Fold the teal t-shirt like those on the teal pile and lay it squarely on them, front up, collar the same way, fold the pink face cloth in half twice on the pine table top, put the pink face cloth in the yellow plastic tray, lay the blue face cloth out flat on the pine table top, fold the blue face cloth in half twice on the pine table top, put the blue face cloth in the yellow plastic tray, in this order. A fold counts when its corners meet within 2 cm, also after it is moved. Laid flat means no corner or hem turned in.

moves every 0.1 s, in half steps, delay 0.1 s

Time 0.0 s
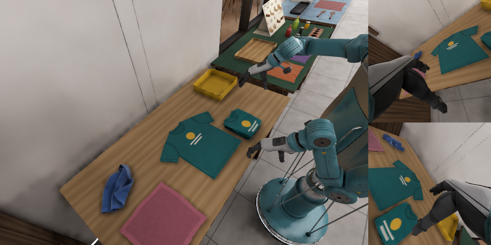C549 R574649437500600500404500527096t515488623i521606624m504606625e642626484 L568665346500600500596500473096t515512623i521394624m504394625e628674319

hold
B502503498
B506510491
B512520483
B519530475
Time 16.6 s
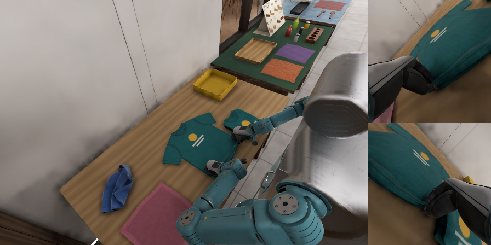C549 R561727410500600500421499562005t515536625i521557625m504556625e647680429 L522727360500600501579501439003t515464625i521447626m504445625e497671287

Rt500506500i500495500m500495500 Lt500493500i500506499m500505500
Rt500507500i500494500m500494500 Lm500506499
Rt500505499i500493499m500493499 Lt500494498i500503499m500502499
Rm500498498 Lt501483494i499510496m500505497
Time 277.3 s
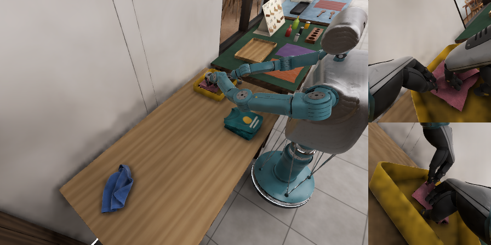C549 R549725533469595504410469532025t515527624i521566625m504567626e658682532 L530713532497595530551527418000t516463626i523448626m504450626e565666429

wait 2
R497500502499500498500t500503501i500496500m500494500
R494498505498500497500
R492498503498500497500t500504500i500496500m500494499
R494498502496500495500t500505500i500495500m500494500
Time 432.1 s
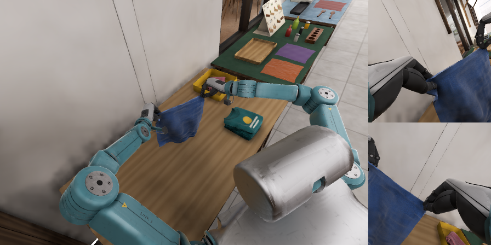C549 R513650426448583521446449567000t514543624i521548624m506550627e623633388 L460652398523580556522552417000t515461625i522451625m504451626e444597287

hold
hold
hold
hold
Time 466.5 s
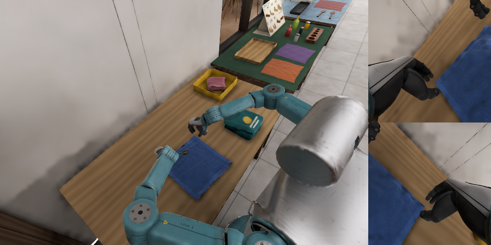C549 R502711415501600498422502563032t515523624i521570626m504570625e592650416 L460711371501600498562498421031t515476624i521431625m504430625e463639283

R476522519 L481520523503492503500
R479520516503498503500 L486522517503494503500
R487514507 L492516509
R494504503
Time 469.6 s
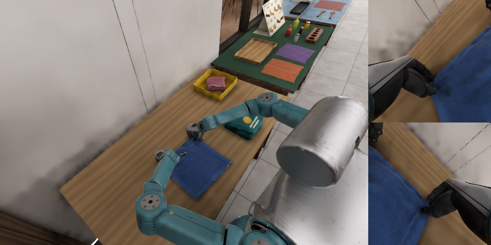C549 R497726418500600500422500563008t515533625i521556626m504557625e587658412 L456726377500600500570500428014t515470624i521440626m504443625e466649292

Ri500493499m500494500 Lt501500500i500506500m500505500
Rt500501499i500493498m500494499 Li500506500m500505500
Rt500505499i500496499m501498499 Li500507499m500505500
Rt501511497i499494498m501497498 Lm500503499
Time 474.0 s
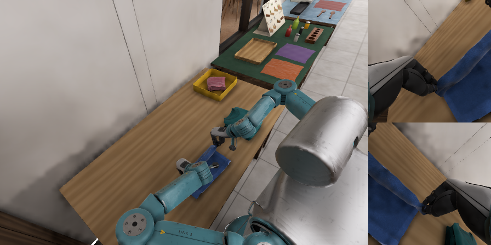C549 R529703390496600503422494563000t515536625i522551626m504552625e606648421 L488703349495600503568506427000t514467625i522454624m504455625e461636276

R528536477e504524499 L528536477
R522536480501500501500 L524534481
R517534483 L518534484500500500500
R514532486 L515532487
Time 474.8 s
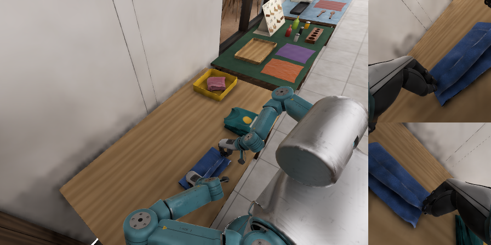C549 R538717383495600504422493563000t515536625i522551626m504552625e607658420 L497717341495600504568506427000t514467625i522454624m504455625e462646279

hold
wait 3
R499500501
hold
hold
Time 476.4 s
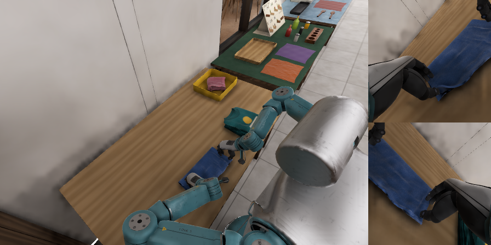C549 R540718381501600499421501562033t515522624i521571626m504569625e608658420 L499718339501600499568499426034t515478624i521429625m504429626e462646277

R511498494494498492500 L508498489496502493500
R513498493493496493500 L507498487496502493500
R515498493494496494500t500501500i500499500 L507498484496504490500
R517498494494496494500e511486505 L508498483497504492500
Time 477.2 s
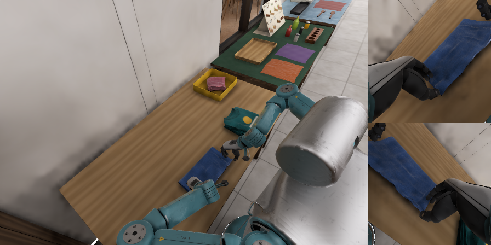C549 R546718379509599491419513557035t515522624i521572625m504572625e612654421 L502718333511599493563488423036t515479624i521428625m504428626e461643270

R514486514496492501500 L486486483501508496500
R517484519496492501500 L483482481501508496500
R520480522496490501500 L480480478503510497500
R519478524494490503500 L478480479504510496500
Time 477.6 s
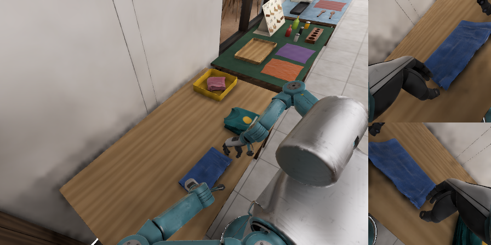C549 R549715382510599488416515551035t515522624i521572625m504572625e620651423 L499715330514599494558487419036t515479624i521428625m504428626e460641260

R513486515497494503500 L486488489
L494496497
hold
L500500500
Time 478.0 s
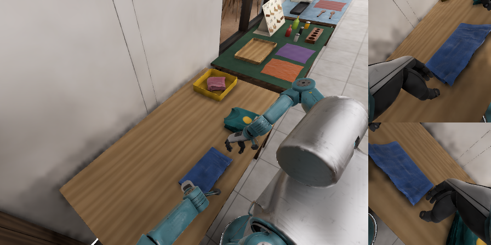C549 R552712385509599487413514547035t515522624i521572625m504572625e628649423 L496712327516599495554487417036t515479624i521428625m504428626e461639251

hold
hold
L510508513499494504500t500494500i500505500m500505500
L520516522499490507500t500495499i500503499m500502499
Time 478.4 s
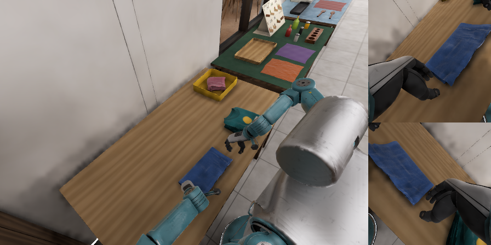C549 R552712385509599487413514547035t515522624i521572625m504572625e628649423 L496712327516599495554487417036t515479624i521428625m504428626e461639251

L525520526500488508500t500497500i500502500m500502500e494514578
L524522524500488508500t500498500i500501500m500501500
L519522518500490508500t500495499i500504499m500503499
L514522514500492506500t500501500i501500500m500501500
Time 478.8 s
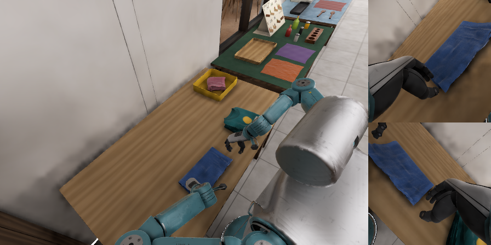C549 R552712385509599487413514547035t515522624i521572625m504572625e628649423 L500716332510599495561490421029t515474624i521431625m504431625e460642266

L510522510503494506500t500496500i500502500m500502500
L507522507502494507500t500501501i500500501
L506524506502494507500t500498500i500501500m500501500
L504524507503494506500t500502500
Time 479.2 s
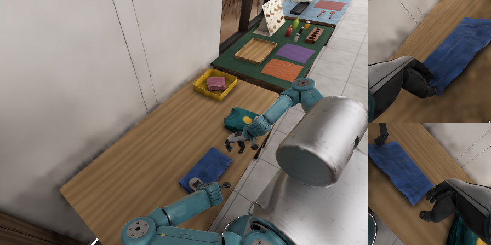C549 R552712385509599487413514547035t515522624i521572625m504572625e628649423 L503721334506600497566494425023t515471624i521434625m504433625e461647274

L501524504503496506500
L500524503503498506500i500499500e506516517
L501516501
hold
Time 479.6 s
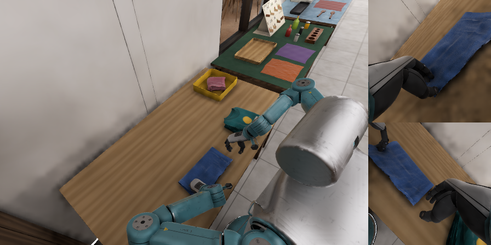C549 R552712385509599487413514547035t515522624i521572625m504572625e628649423 L503726335502600499568498427024t515473624i521435625m504434625e463652278

Li500498501m500498501
Li500497501
Lt500497500i500499501m500500501
L499506501t500495500i500503501m500503501
L497506503
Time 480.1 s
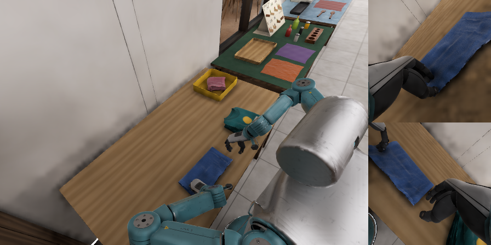C549 R552712385509599487413514547035t515522624i521572625m504572625e628649423 L503726336501600500568499427022t515472624i521436625m504435624e463652279

L497506503t500496500i500504500m500503501
L497506503t500496500i500505500m500504501
L497508503t500496500m500504501
L497508503t500495500i500504500m500504500
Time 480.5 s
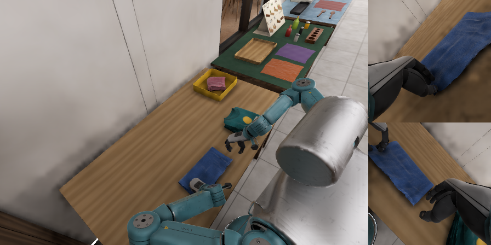C549 R552712385509599487413514547035t515522624i521572625m504572625e628649423 L502726337501600500568499427012t515468624i521442625m504441625e463652279

L499506501t500494500i500504500m500504500
L499506501t500493499i501504500m500504500
L497508503t500498499i501505500m500504500
L496508501i500505500m500505500
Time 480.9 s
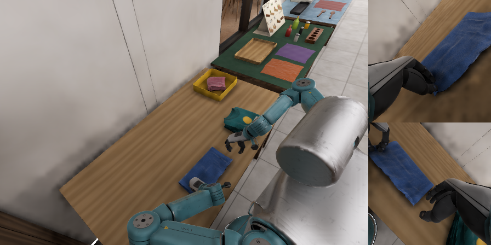C549 R552712385509599487413514547035t515522624i521572625m504572625e628649423 L501726337501600500568499427008t515467626i521446625m504445625e463652279

Li500505500
Li500505499m500505500
Lt500493499i500501500m500501500
Lt500488497i499503499m500502499
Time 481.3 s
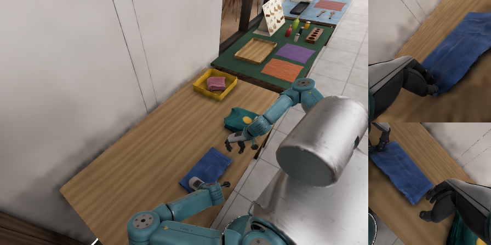C549 R552712385509599487413514547035t515522624i521572625m504572625e628649423 L501726338501600500568499427006t515470626i521451625m504448625e463651279

L500506497t501483495i499506497m500503498
L496498501t501481495i499508497m501504498
L493486504
L490478507
L490474510m500502499
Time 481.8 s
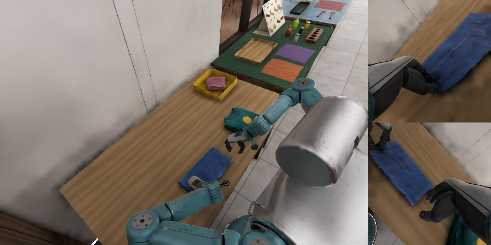C549 R552712385509599487413514547035t515522624i521572625m504572625e628649423 L500724338501600499568498427000t516464625i521450625m505450624e462650278

L490474510i499510496
L492476509m500503499
hold
L499496501
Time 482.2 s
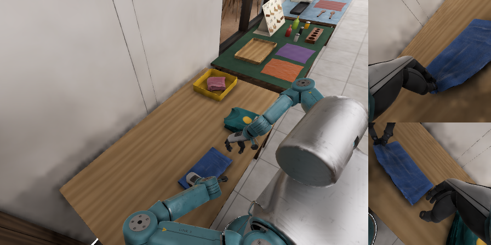C549 R552712385509599487413514547035t515522624i521572625m504572625e628649423 L498719340501600499568498427000t516464625i521450626m504451624e462647277

hold
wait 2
L504504496e500498503
L508508491501500501500e502502507
L508510491
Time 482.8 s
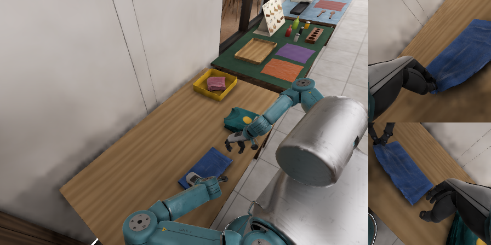C549 R552712385509599487413514547035t515522624i521572625m504572625e628649423 L499719340501600499568498427000t516464625i521450626m505451624e462646278

L507510493501500501500
L507510493500500503500
L507510493500500503500
L506510497501500501500
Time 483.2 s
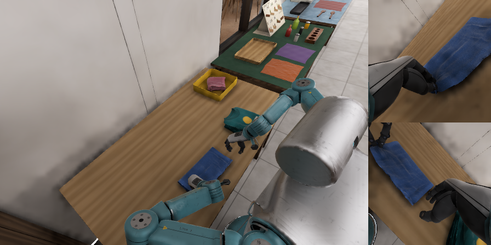C549 R552712385509599487413514547035t515522624i521572625m504572625e628649423 L500721338500600500568500427000t516464625i521450626m505451624e462648279

L503510497503500503500
L501510499
L501510499501500501500
L500510500501500501500
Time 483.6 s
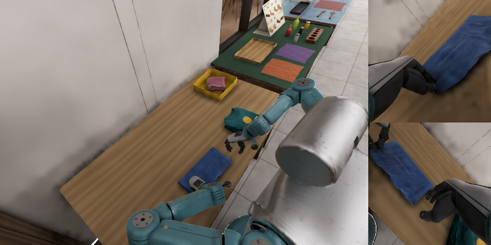C549 R552712385509599487413514547035t515522624i521572625m504572625e628649423 L501723338498600501568502427000t516464625i521450626m505451624e462650279

L500510500
L500510500501500501500
L500508500
L500508500501500501500
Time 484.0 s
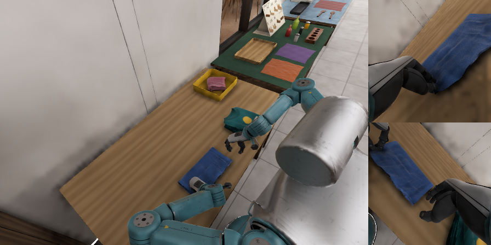C549 R552712385509599487413514547035t515522624i521572625m504572625e628649423 L501725338497600502568504427000t516464625i521450626m505451624e463652279

L500510500500500503500
hold
hold
L499506499499500496500
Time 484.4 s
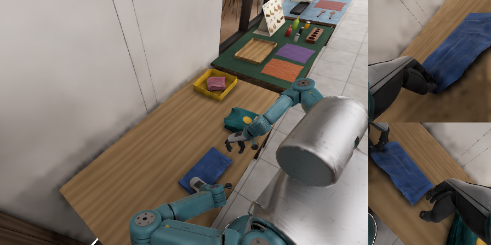C549 R552712385509599487413514547035t515522624i521572625m504572625e628649423 L501726338496600503568505427000t516464625i521450625m505451624e463653280

L499506499496500493500
hold
hold
L499506499
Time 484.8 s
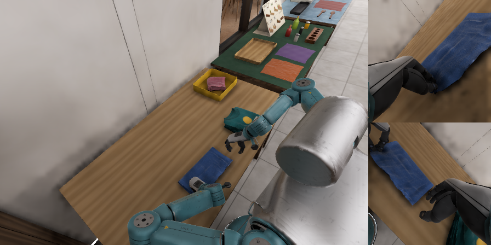C549 R552712385509599487413514547035t515522624i521572625m504572625e628649423 L501726338499600501568502427000t516464625i521450625m505451624e463652279

hold
Li500497501m500497500
Li499497501
Lm500497500
Li499497501m500497500
Li500497501m500497500
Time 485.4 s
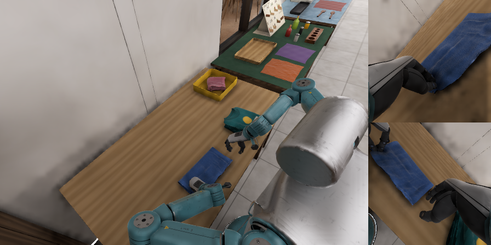C549 R552712385509599487413514547035t515522624i521572625m504572625e628649423 L501726338499600501568502427000t516461624i520447626m504448624e463652279

Lm500497500
Li500497501m500497500
Lm500497500
Li500497501m500497500
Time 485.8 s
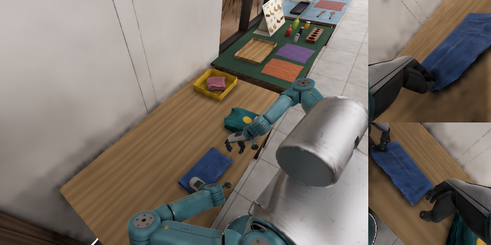C549 R552712385509599487413514547035t515522624i521572625m504572625e628649423 L501726338499600501568502427000t516457623i520445627m504444623e463652279

Lm500497500
Lm500497500
Lm500496500
Li500497501m500496501
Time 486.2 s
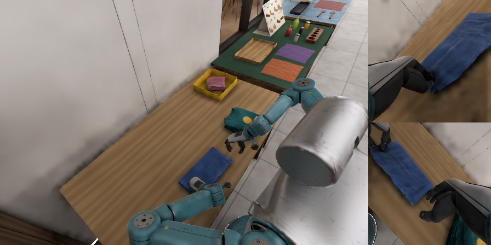C549 R552712385509599487413514547035t515522624i521572625m504572625e628649423 L501726338499600501568502427000t516455622i520444627m504441623e463652279

Lm500495501
Lm500495501
Lm500495501
Lm500495501
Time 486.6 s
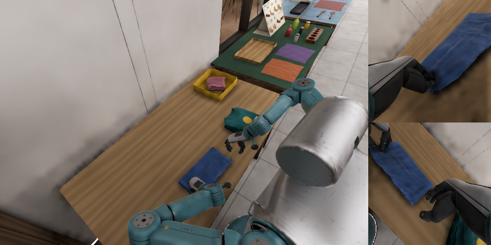C549 R552712385509599487413514547035t515522624i521572625m504572625e628649423 L501726338499600501568502427000t516455622i520444627m504436624e463652279

Lm500495501
Lm500495501
L497502500499498499500m500495501
L497498500m500495501
